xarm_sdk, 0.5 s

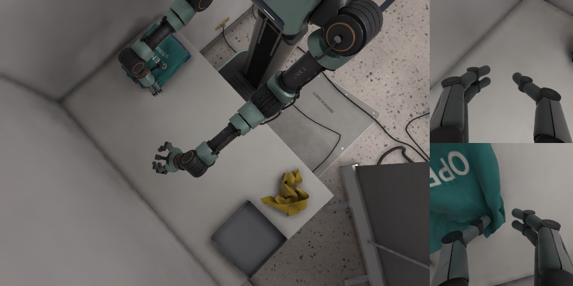R 448 -172 87, -5 13 -99, 16 98 12, 37, tips 0 -28 145, 12 26 147, -12 26 146. L 622 80 154, 37 -52 -77, -81 -58 0, 38, tips 0 28 146, 12 -27 146, -12 -27 147. Base. Camera 512 272 1322, -7 -7 -99, -74 67 0
right.set_servo_cartesian([448.2, -172.3, 87.2, 172.9, -3.8, 171.0])
right.set_gripper_position(247)
right.move_thumb(0.0, -28.0, 145.5)
right.move_index(11.5, 25.8, 146.5)
right.move_middle(-11.5, 25.9, 146.4)
left.set_servo_cartesian([622.3, 80.4, 154.2, 179.8, -39.9, -54.1])
left.set_gripper_position(254)
left.move_thumb(0.0, 28.2, 145.8)
left.move_index(11.5, -26.8, 146.4)
left.move_middle(-11.5, -26.5, 146.6)
base.move(0.0, 0.0, 0.0)

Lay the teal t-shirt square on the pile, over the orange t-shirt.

right.set_servo_cartesian([447.7, -172.4, 91.8, 172.9, -3.8, 171.0])
right.set_gripper_position(245)
right.move_thumb(0.0, -27.2, 145.3)
right.move_index(11.5, 26.1, 146.6)
right.move_middle(-11.5, 26.2, 146.5)
left.set_servo_cartesian([622.2, 80.4, 154.3, 179.8, -39.9, -54.2])
left.set_gripper_position(257)
left.move_thumb(0.0, 28.5, 145.9)
left.move_index(11.5, -27.1, 146.5)
left.move_middle(-11.5, -26.8, 146.7)
base.move(-0.2, -0.1, 0.0)
